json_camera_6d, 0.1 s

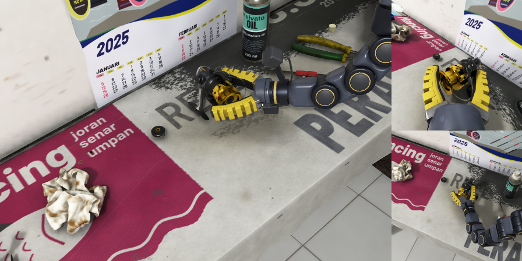R 46 -65 758, -94 -1 33, 20 -81 56, 61. Camera 564, -6 -69 -72
{"arm": {"position": [0.046, -0.065, 0.758], "rotation": [-0.259, -0.592, -0.763, 0.204, -0.806, 0.556], "gripper": 0.061}}

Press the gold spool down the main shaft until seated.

{"arm": {"position": [0.053, -0.065, 0.756], "rotation": [-0.246, -0.577, -0.779, 0.094, -0.814, 0.573], "gripper": 0.042}}
